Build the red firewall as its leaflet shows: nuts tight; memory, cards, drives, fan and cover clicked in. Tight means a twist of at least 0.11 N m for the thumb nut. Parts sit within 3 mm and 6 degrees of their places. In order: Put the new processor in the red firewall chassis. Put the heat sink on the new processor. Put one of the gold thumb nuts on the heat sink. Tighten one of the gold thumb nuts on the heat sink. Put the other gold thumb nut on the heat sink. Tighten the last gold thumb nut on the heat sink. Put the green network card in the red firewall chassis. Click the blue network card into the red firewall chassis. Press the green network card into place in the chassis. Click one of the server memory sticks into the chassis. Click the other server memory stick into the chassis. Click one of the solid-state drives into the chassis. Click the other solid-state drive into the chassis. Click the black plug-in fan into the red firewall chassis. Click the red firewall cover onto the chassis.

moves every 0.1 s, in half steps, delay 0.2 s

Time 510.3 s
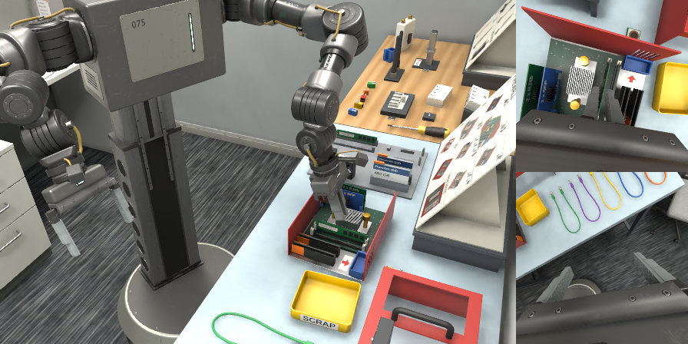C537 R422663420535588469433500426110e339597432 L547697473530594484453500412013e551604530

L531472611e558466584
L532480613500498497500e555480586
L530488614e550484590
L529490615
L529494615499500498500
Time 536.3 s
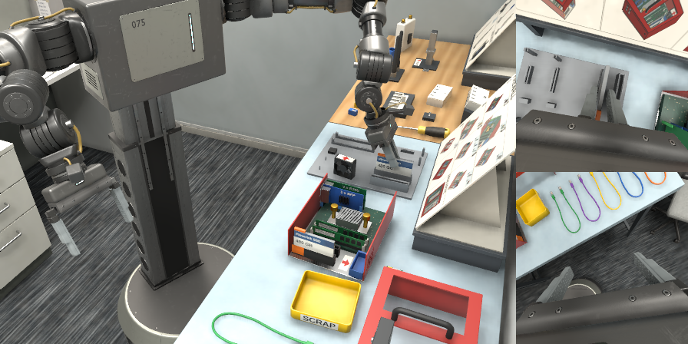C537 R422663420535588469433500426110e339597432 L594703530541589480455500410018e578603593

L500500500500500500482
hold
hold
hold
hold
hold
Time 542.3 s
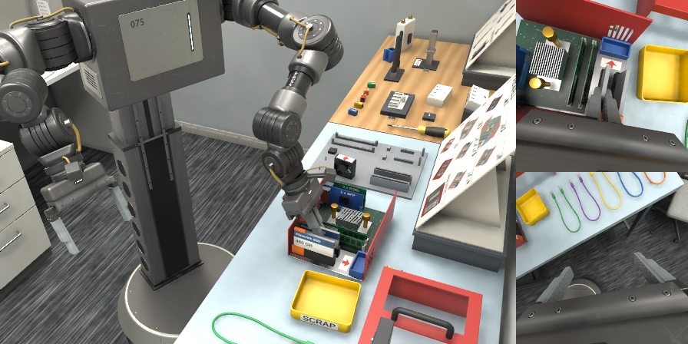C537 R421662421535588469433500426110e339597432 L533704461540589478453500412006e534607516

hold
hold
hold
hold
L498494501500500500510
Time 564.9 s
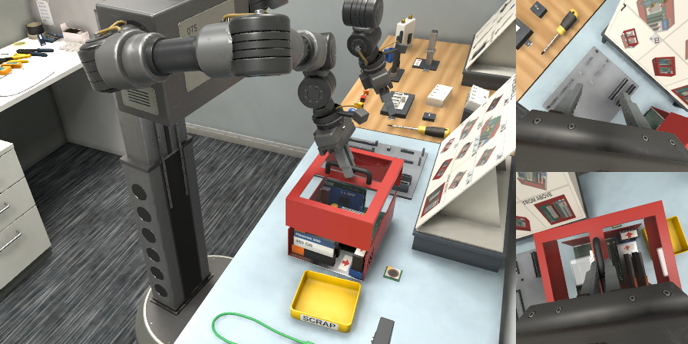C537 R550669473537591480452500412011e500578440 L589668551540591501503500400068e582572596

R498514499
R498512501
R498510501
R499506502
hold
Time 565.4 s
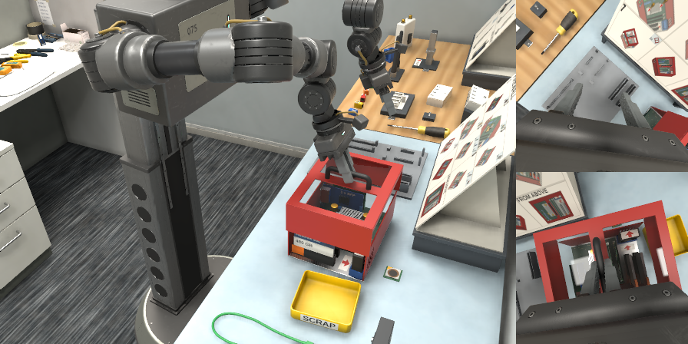C537 R550672473537591480453500412011e501581440 L589668551540591501503500400068e582572596

hold
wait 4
R498494501
hold
hold
hold
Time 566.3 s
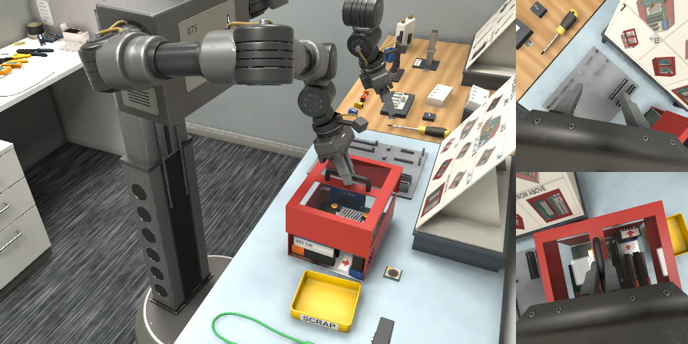C537 R550674473537591480452500412011e501582440 L589668551540591501503500400068e582572596

R498510501
R498522501
R499532502
R501532502
R501532502
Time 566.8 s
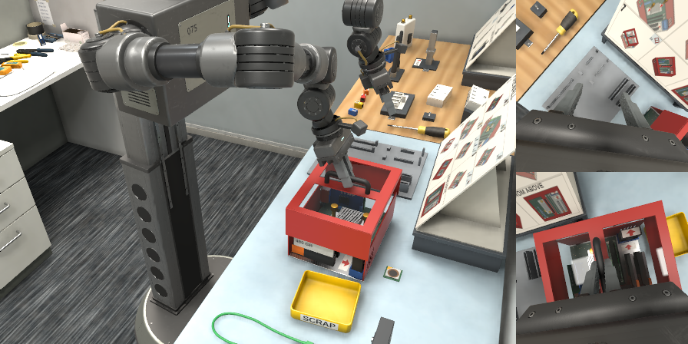C537 R550676473537591480452500412011e501583440 L589668551540591501503500400068e582572596

R498530501
R496530501
R498530501
R498532501
R500532500
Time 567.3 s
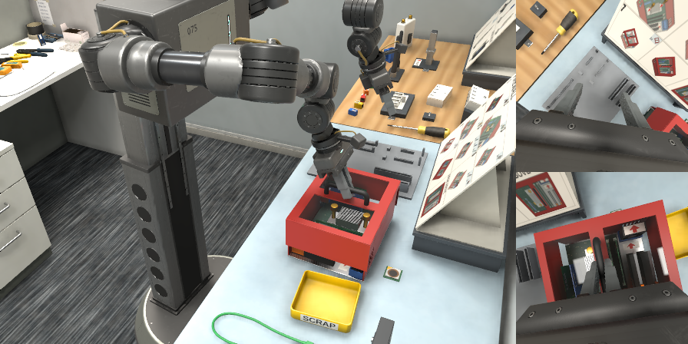C537 R550685473537591480453500412011e503590440 L589668551540591501503500400068e582572596

R500528500
R500524500
R502520499
R504524499
R506532498
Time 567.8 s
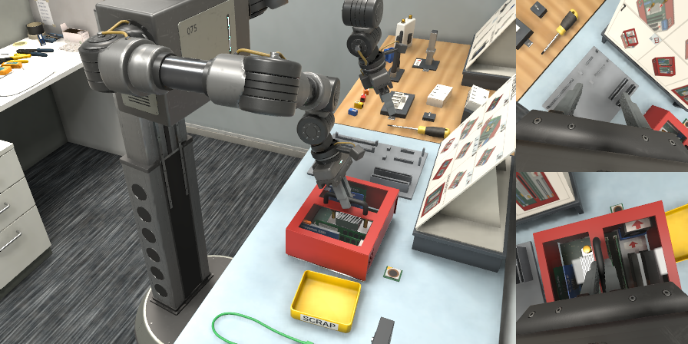C537 R550691473537591480452500412011e504596440 L589668551541591501503500400068e582572596

R506540498e506522507
hold
R508538498500500500500
hold
R508502498
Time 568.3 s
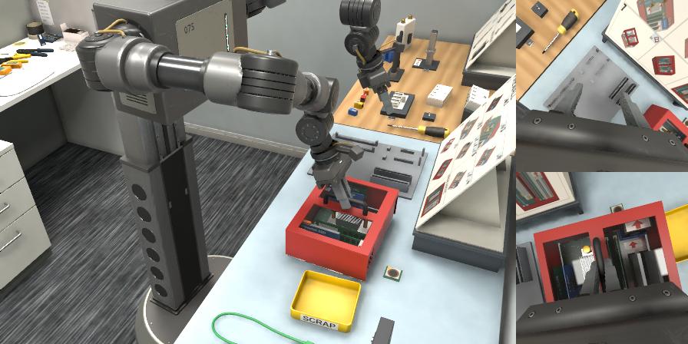C537 R550691473538590479452500412011e504596441 L588667552541591501503499400068e582572596

hold
hold
L502500499
hold
hold
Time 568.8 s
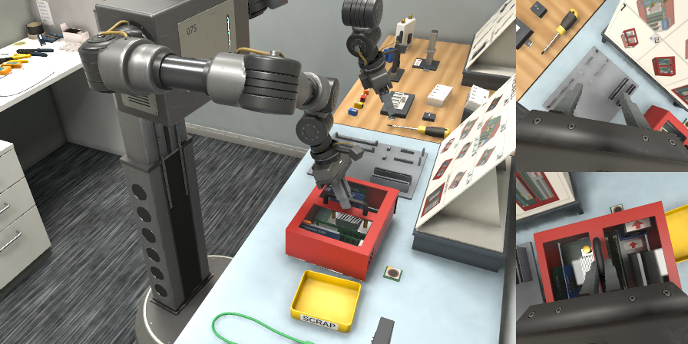C537 R550691473538590479452500412011e504595441 L589668551541591501503500400068e582572596

R508500498
R508496498
hold
hold
R508498498501500502525
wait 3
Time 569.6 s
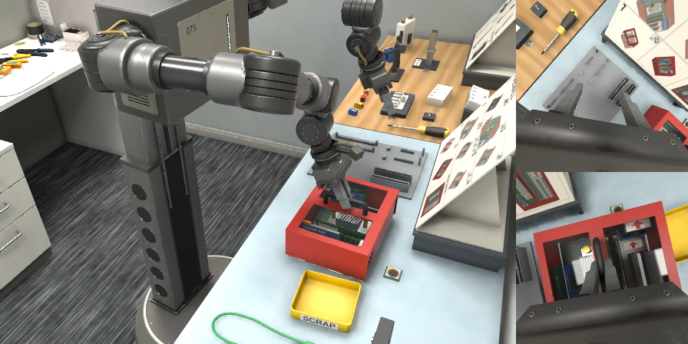C537 R550691473537590479452499412011e504595441 L589668551541591501503500400068e582572596

hold
hold
hold
hold
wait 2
R498492499
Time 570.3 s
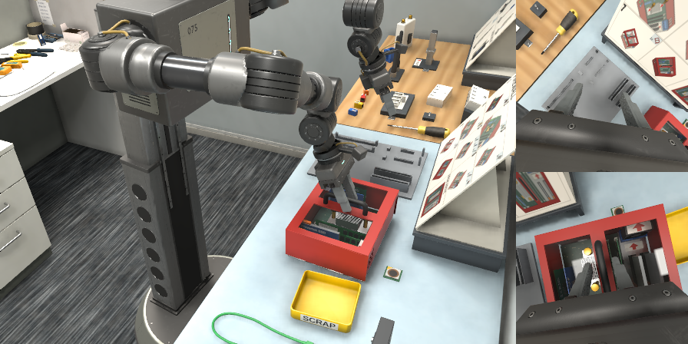C537 R552691473537591479452499412036e504595441 L590668551540592501503500400068e582572596

R499470498
R499440496
R493410491
R486398479
R471400456
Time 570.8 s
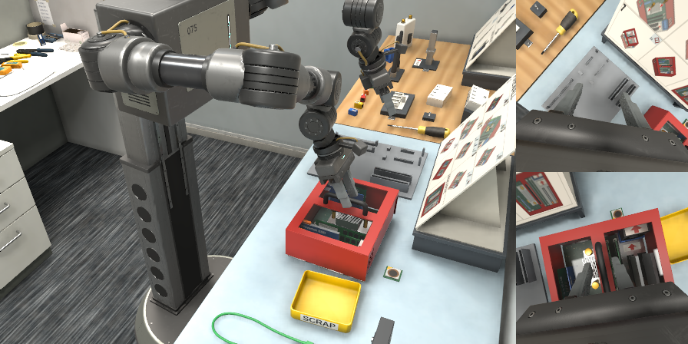C537 R551686472537591479453499412036e503591440 L589668551540591501503500400068e582572596

R456416431e436430437
R444442412e421448420
R439466401e413470414
R435488396e405492408
R436498400
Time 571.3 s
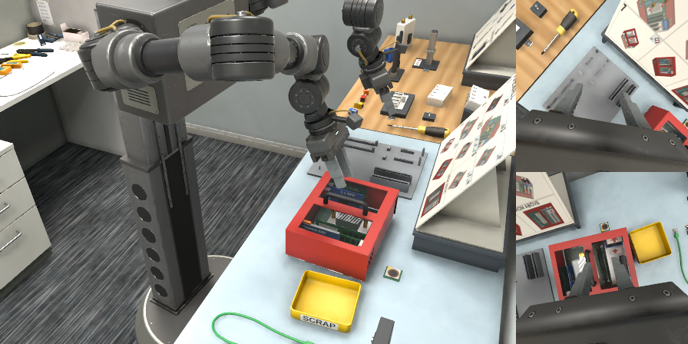C537 R544665461537591479453499412036e491574428 L589668551540591501503500400068e582572596

R442506413500500500500
R456506431
R475504461
R492500486
hold
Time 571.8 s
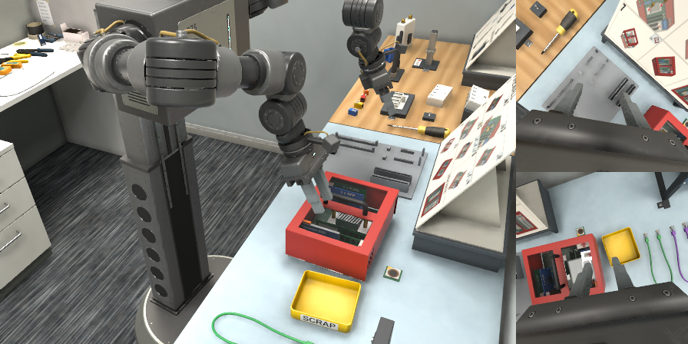C537 R529664438537591480453500412036e470575410 L589668551540591501503500400068e582572596

hold
hold
hold
hold
hold
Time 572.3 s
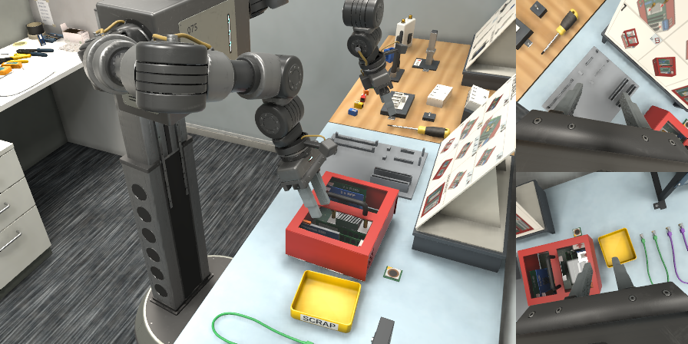C537 R529664437537591480453500412036e468576408 L589668551540591501503500400068e582572596

hold
hold
hold
hold
hold
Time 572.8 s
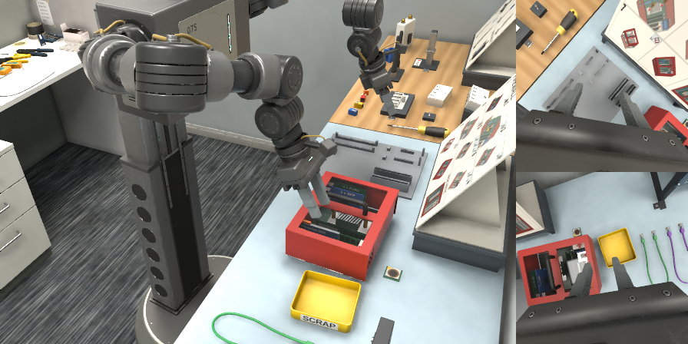C537 R528664437537591480453500412036e468576408 L589668551540591501503500400068e582572596

hold
hold
hold
hold
hold
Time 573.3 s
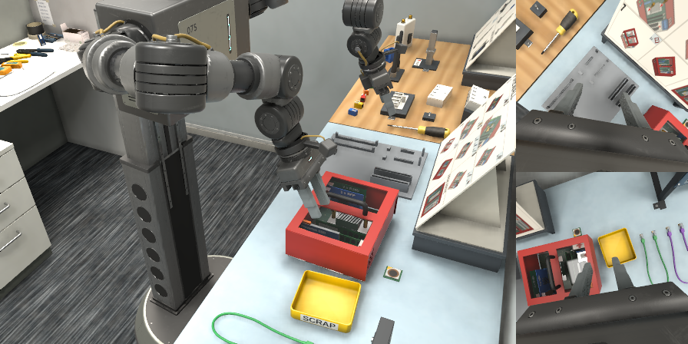C537 R528664437537591480453500412036e468576408 L589668551540591501503500400068e582572596

done
